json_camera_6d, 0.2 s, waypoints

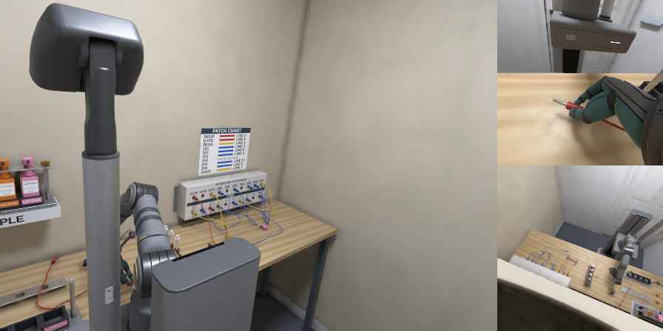R -434 429 1046, 44 82 36, 15 33 -93, 1, tips 13 31 104, 14 51 105, 6 37 54. Base. Camera 777, 11 -96 -26
{"arm": {"position": [-0.434, 0.429, 1.046], "rotation": [0.883, -0.469, -0.021, 0.153, 0.329, -0.932], "gripper": 0.001, "thumb": [0.013, 0.031, 0.104], "index": [0.014, 0.051, 0.105], "middle": [0.006, 0.037, 0.054]}, "base": [0.000, 0.000, 0.000]}

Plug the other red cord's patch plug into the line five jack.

{"arm": {"position": [-0.503, 0.327, 1.026], "rotation": [0.961, 0.041, -0.274, -0.249, 0.560, -0.790], "gripper": 0.000, "thumb": [0.014, 0.038, 0.102], "index": [0.015, 0.043, 0.103], "middle": [0.006, 0.038, 0.053]}, "base": [0.000, -0.001, 0.000]}
